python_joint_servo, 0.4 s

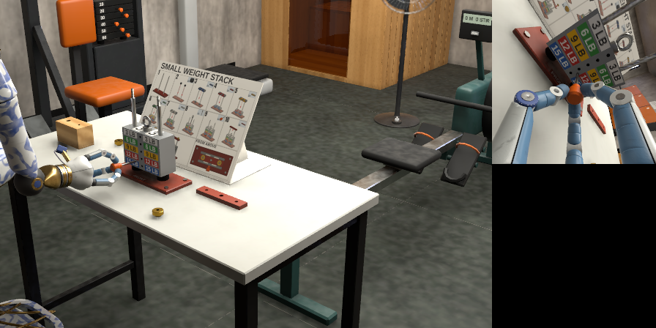R joints 101 56 12 122 84 70 -116, 307 -353 70, 99 0 -17, 8 -87 49, 17, tips 0 -16 146, 16 9 146, -13 8 145. Torso joints 512. Base. Camera -672 -1737 773, 68 62 -39, 67 -74 0
arm.servo_j([1.769, 0.981, 0.211, 2.121, 1.472, 1.229, -2.029])
arm.gripper.move(0.017)
arm.move_thumb(0.000, -0.016, 0.146)
arm.move_index(0.016, 0.009, 0.146)
arm.move_middle(-0.013, 0.008, 0.145)
torso.move(0.512)
base.move(0.000, 0.000, 0.000)

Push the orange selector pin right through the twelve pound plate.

arm.servo_j([1.758, 1.064, 0.249, 2.081, 1.501, 1.263, -2.074])
arm.gripper.move(0.002)
arm.move_thumb(0.001, -0.003, 0.140)
arm.move_index(-0.001, -0.003, 0.136)
arm.move_middle(0.000, 0.001, 0.138)
